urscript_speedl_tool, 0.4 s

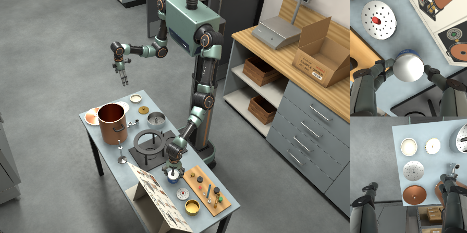R -328 1330 1610, 0 100 0, 52 0 -86, 126, tips 0 -75 146, 12 74 147, -12 74 147. L 39 1521 962, 0 100 0, -99 0 14, 60, tips 0 40 145, 12 -37 147, -12 -38 147. Base. Camera 2363, 2 73 69, 100 -3 0

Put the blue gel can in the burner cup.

speedl(in_tool([0.001, 0.001, 0.000, 0.00, 0.00, 0.00]), a=5) # right
rq_move(0) # right
set_thumb([0.000, 0.000, 0.000]) # right
set_index([0.000, 0.000, 0.000]) # right
set_middle([0.000, 0.000, 0.000]) # right
speedl(in_tool([-0.088, 0.038, -0.124, 0.00, 0.00, 0.28]), a=5) # left
rq_move(163) # left
set_thumb([0.000, 0.000, 0.000]) # left
set_index([0.000, 0.000, 0.000]) # left
set_middle([0.000, 0.000, 0.000]) # left
set_base([0.000, 0.000, 0.000])
